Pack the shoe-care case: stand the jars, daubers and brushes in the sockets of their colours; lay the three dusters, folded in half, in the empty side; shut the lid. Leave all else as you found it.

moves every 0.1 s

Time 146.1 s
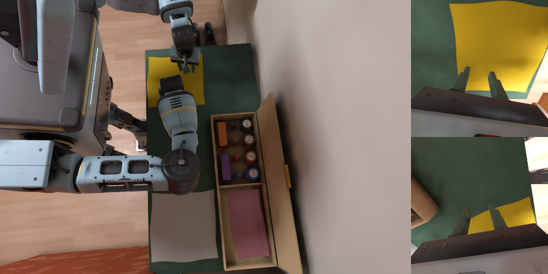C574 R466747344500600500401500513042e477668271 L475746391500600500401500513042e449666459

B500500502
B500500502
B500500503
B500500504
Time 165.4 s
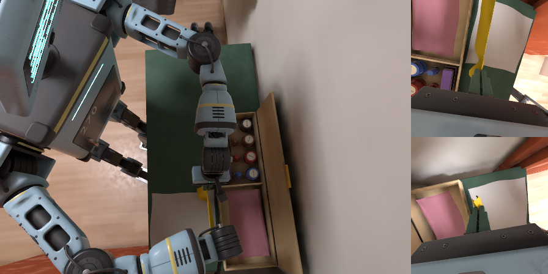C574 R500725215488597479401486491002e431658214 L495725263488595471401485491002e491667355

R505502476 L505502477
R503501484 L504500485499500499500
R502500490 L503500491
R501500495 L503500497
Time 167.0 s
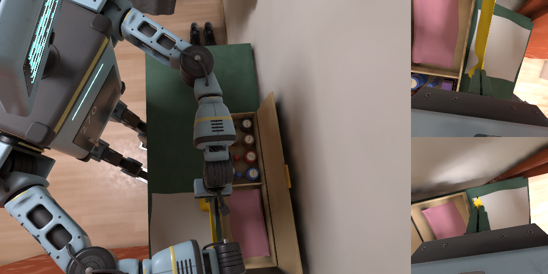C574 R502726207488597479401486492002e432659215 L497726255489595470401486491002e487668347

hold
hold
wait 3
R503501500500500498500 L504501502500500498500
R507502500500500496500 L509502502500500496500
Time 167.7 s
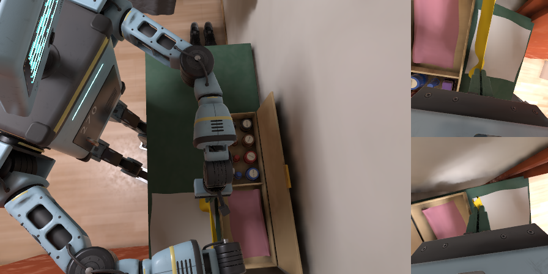C574 R502726207489597479401487492002e432659215 L497726255490595470401487491002e487668347

R514504501500499492500 L515503503501500493500
R520505501500499489500 L521505503501500489500
R525508501501500486500 L526507504501500486500e501493500
R528510502501500484500 L529509504502500484500
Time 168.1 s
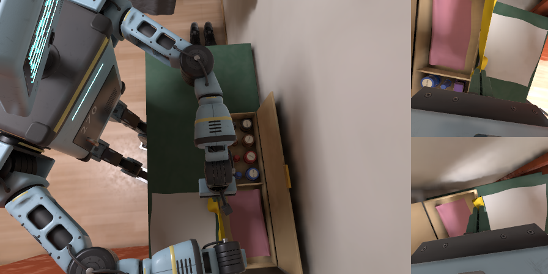C574 R510728208503598480400502491002e432660215 L506728256504595471400502491002e487666347

R529511502501500484500 L530511504502501484500
R529513502501500484500 L529513504501501484500
R528515502500499485500 L528514504501500485500
R526515502500500485500 L526515504501500486500
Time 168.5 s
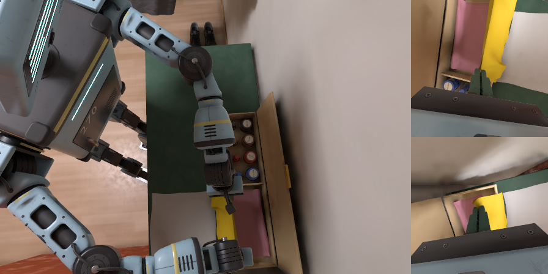C574 R522733209525595481403524491002e432665216 L518733257526593472403524491002e486667346

R524516501501500486500 L524516503502500487500
R522517500501500487500 L522517503501500487500
R519517500501500489500 L520517503501500488500
R518516501500500490500 L518516503501500490500
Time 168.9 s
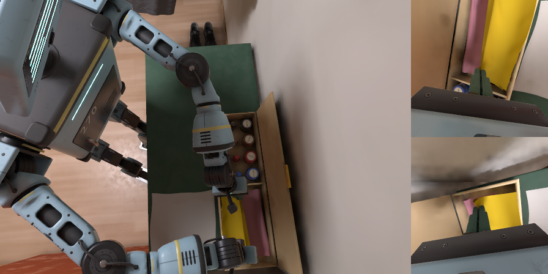C574 R531740210542589483409541491002e433671218 L527740258542587474409541492002e484671344

R516516501500500491500 L516515503501500492500e494507493
R514516500500500492500 L515515503501500492500e494507493
R512513500500500493500 L513513502501500493500
R510513500500500494500 L511513502501500495500
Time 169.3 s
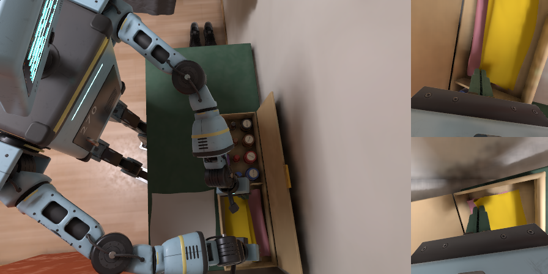C574 R537747211552584484414551491002e435677221 L533747259551582475414551492002e482675341

R509510500500500495500 L509510502501500496500
R508509500500500497500 L507510502501500496500
R505507499500501498500 L506507502
R503504500500501498500 L504504502500500498500
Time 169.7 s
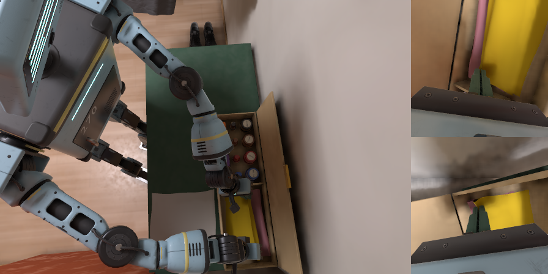C574 R540751211556582484417555492002e437681225 L536751259555580475417555492002e479678339

R502501499
R501501499
hold
hold
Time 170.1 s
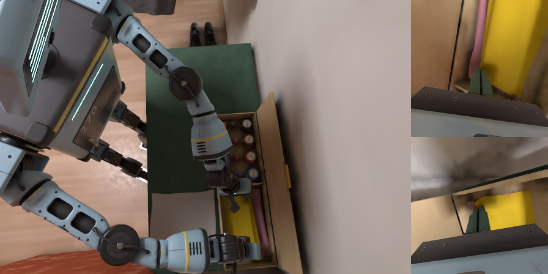C574 R541751211557581484418556492002e437681226 L537751259556579475418556492002e479679339

R500499499500500500510 L501500501501500500510
R499498499500500500516 L501499502501500500516
R499497499 L500498501
R499495501500500501505 L500495501501500501506
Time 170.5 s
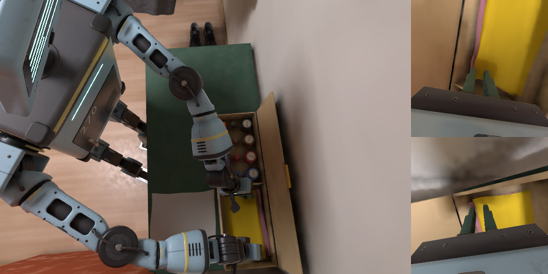C574 R541750211556581484417556492023e437681225 L537750259556579476417556493023e479678339

R497489500500500503500 L497490500501500503500
R495483500500500504504 L495484500500500504503
R492480500500500505500 L493480499499500505500
R490478500500500507505 L491478500500500507505
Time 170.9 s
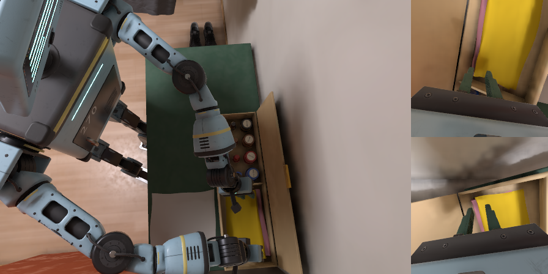C574 R538743210551585484414550492032e436676222 L534743259550583476414550493032e482674341

R488474499499500509500 L488474499500500509500
R486472499499500509500 L486473499499500509500
R487477499499500508500e499480494 L488477499499500508500
R491485500500500506500 L492484499500500506500
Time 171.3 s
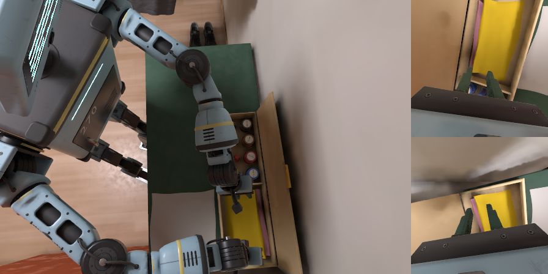C574 R533732210540590483409539491032e435667218 L529733259540588475408539492032e485667344

R496492500500500504500 L496492499
R499498499500500502503 L499498500500500501503
L500500500
L500500500
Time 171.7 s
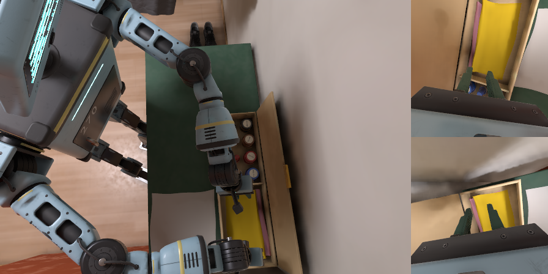C574 R532731210538591483408537491035e435666219 L528731258538589475408537492032e486666344

hold
hold
R500500500
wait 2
R497501502500500501500 L496501501500499502500e500496499
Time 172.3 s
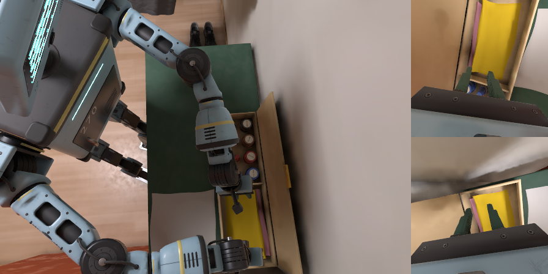C574 R532731210538591483408537491035e435666219 L528731258538589475407537492035e486666344

R494502504501498503500 L491502503501497504500
R489504507501496506500 L484503506502495506500
R484506510501495509503 L477506508503494509503
R479507512502493511500 L471508510504493512500
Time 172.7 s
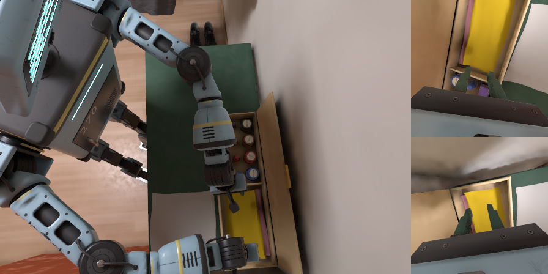C574 R526733214529595486405527486038e434666218 L520733261530594480405527486038e486665345

R476508514502492513505 L466509512504491513500
R474509515502492514500 L464509513505490514500
R475509516502492513500 L465508512505491514504e502502502
R478507513502493512500 L468507511504492513500e502502502
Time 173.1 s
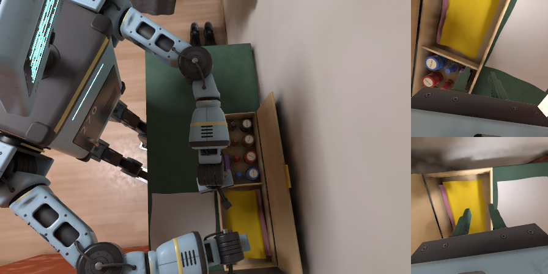C574 R515737220512599491404509474040e433666217 L504737266512599490404509474042e487667346

R481506511502494510500 L473506509503493511500
R487503509501496507500 L481503506502495507500
R492504505501498505503 L488503504502497505500
R497502502 L495501502
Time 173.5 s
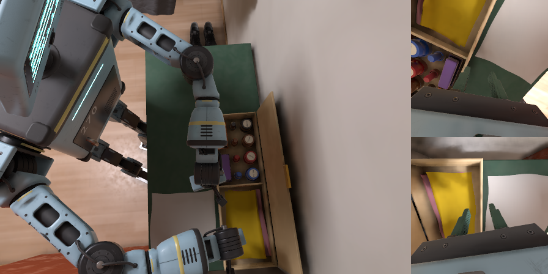C574 R510739223503600494405501469043e434666217 L497738269503600493405500468042e487668347

R499500501
hold
hold
hold
hold
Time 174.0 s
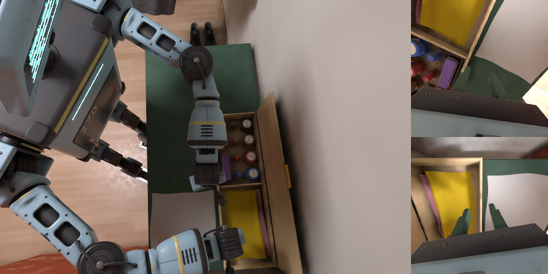C574 R510739223503600494405501470043e434666217 L497738269502600493405500468042e487668347

R500500499500499500500 B498501495
B494504482
L499500500 B488508464
B483511449
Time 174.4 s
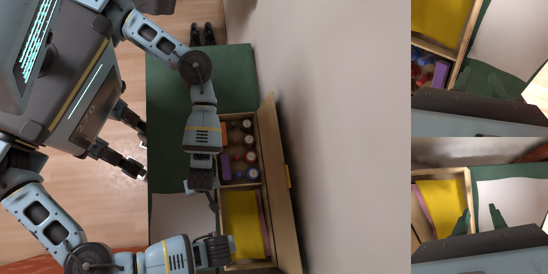C574 R500739217502600494403501476043e426666217 L490739264502600493403500475042e486668344

B480512443
B481511446
B485509457
R502501500 B492505474
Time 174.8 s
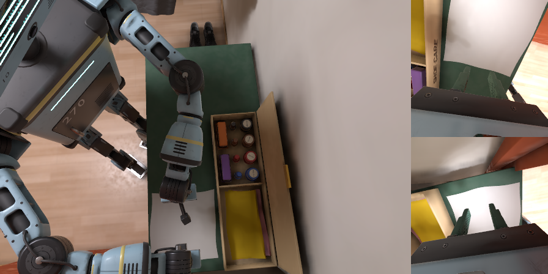C574 R475738209502600493400501490043e401666220 L472738257501600493401500490042e481668336

hold
hold
hold
hold
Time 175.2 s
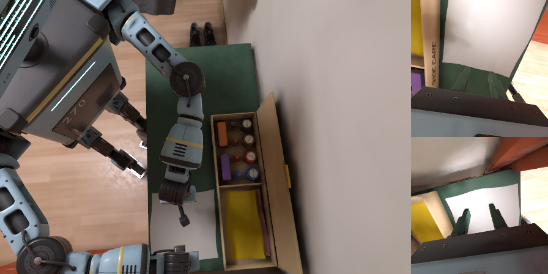C574 R475739209501600493400501491043e399666220 L473739256501600493400500490042e481668335

hold
hold
hold
R500505499 L500505500
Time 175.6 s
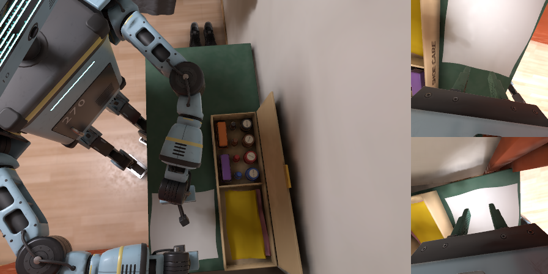C574 R475739209501600493400501491043e399666220 L473739256501600493400500490042e481668335

R500511500 L500511500
R499518500500501500500 L499518500501501500500
R499523499501501500500 L499522499501502500500
R499526498501501501500 L499524499
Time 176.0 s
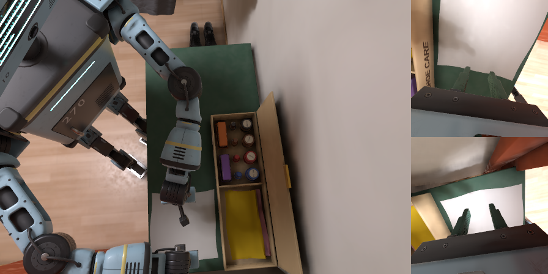C574 R475747208501600494400501492043e400670221 L472747256501600494400500492042e479673334

R499526498 L500525500500501500500
R499524499500501500500 L500525500500502500500
R499524499 L500524500501502500500
R499520499500501500500 L499519499
